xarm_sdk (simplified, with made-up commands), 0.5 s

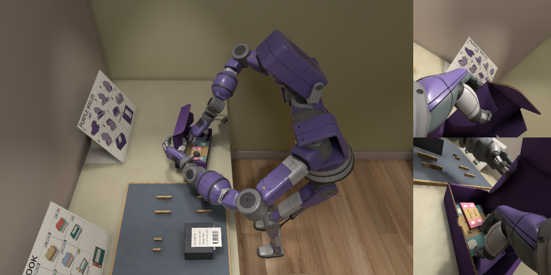R 478 -127 878, 1 0 -100, 83 56 1, 37, tips 14 21 123, 20 73 124, 4 74 124, -13 77 122. L 581 -26 1011, -4 -99 -14, -100 5 -5, 45, tips 15 -17 124, 21 -77 125, 4 -77 125, -13 -77 122. Base. Camera 447 903 2048, 0 -67 -74, -100 -1 1
right.set_servo_cartesian([478.0, -127.1, 878.2, 179.6, 0.0, 124.2])
right.set_gripper_position(331)
right.move_thumb(14.4, 21.5, 122.9)
right.move_index(20.5, 73.4, 124.3)
right.move_middle(4.0, 74.2, 124.5)
right.move_ring(-12.6, 77.3, 121.5)
left.set_servo_cartesian([581.0, -25.9, 1010.5, -158.7, -81.3, -113.9])
left.set_gripper_position(400)
left.move_thumb(14.9, -16.6, 124.1)
left.move_index(21.4, -76.5, 125.3)
left.move_middle(4.1, -77.0, 125.4)
left.move_ring(-12.7, -77.4, 121.7)
base.move(0.0, 0.0, 0.0)

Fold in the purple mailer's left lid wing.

right.set_servo_cartesian([475.3, -129.9, 864.3, 180.0, -0.2, 124.1])
right.set_gripper_position(384)
right.move_thumb(14.7, 18.1, 124.1)
right.move_index(20.7, 75.1, 125.6)
right.move_middle(4.0, 75.7, 125.5)
right.move_ring(-12.5, 76.9, 121.7)
left.set_servo_cartesian([587.4, -27.9, 1009.6, -159.4, -81.3, -113.2])
left.set_gripper_position(343)
left.move_thumb(14.9, -15.6, 124.2)
left.move_index(21.3, -67.9, 125.3)
left.move_middle(4.2, -68.4, 125.4)
left.move_ring(-12.7, -68.8, 121.7)
